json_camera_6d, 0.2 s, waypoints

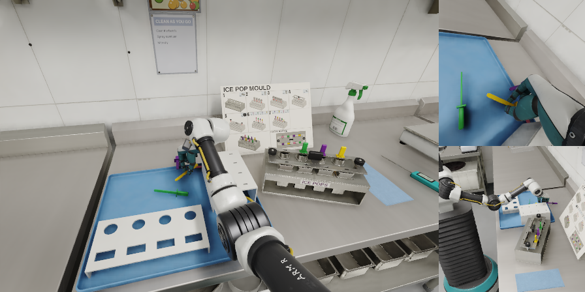R -122 89 791, -11 88 47, -77 -37 52, 1, tips 15 34 125, 16 55 126, 6 45 66, -10 42 59, -22 41 53. Base. Head -28 31. Camera 1446, 2 -84 -55
{"arm": {"position": [-0.122, 0.089, 0.791], "rotation": [-0.634, 0.299, -0.713, -0.766, -0.372, 0.524], "gripper": 0.001, "thumb": [0.015, 0.034, 0.125], "index": [0.016, 0.055, 0.126], "middle": [0.006, 0.045, 0.066], "ring": [-0.010, 0.042, 0.059], "little": [-0.022, 0.041, 0.053]}, "base": [0.000, 0.000, 0.000], "head": [-0.487, 0.532]}

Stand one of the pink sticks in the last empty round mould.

{"arm": {"position": [-0.190, 0.107, 0.756], "rotation": [-0.689, 0.265, -0.674, -0.712, -0.418, 0.564], "gripper": 0.000, "thumb": [0.016, 0.043, 0.122], "index": [0.017, 0.047, 0.123], "middle": [0.006, 0.045, 0.067], "ring": [-0.010, 0.042, 0.059], "little": [-0.022, 0.041, 0.053]}, "base": [0.000, 0.000, 0.000], "head": [-0.487, 0.533]}
